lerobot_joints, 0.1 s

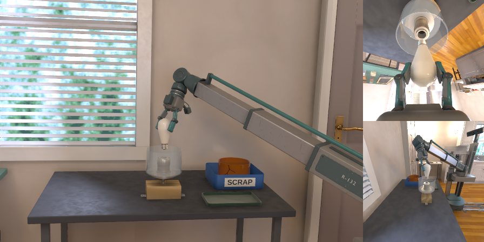R joints 51 110 253 253 31 -109 -81, 700 -633 289, 36 33 -87, -65 76 2, 54. Torso joints 447. Base. Camera 873 1011 561, -14 -98 -15, -99 14 3
{"j1.pos": 51.3, "j2.pos": 110.0, "j3.pos": 253.1, "j4.pos": 253.1, "j5.pos": 31.1, "j6.pos": -109.3, "j7.pos": -80.7, "grip.pos": 57, "t1.pos": 447.1, "forward.pos": 0.0, "left.pos": 0.0, "turn_left.pos": 0.0}

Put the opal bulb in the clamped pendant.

{"j1.pos": 51.3, "j2.pos": 108.7, "j3.pos": 248.9, "j4.pos": 249.0, "j5.pos": 31.0, "j6.pos": -108.0, "j7.pos": -82.1, "grip.pos": 48, "t1.pos": 447.2, "forward.pos": 0.0, "left.pos": 0.1, "turn_left.pos": 0.0}
